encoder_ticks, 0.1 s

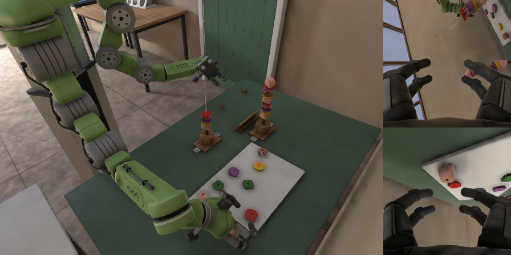R joints 31 14 40 52 75 -106 -122, 648 -341 67, 54 45 -71, -63 77 0, 48, tips 18 -32 131, 18 32 131, -18 31 130, -18 -31 131. L joints 37 -32 71 51 151 -126 -78, 464 188 214, 41 -87 28, 62 4 -79, 60, tips 18 38 139, 18 -38 138, -18 -38 138, -18 38 139. Torso joints 590. Base. Camera 649 -670 670, -26 72 -65, 96 28 -7
2397,2204,2500,2638,2900,844,662,48,18,-32,131,18,32,131,-18,31,130,-18,-31,131,2467,1679,2854,2627,3766,613,1159,60,18,38,139,18,-38,138,-18,-38,138,-18,38,139,590,0,0,2048

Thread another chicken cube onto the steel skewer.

2399,2207,2484,2633,2899,861,643,48,18,-32,131,18,32,131,-18,31,130,-18,-31,131,2466,1679,2854,2627,3766,613,1159,60,18,38,139,18,-38,138,-18,-38,139,-18,38,139,590,0,0,2048
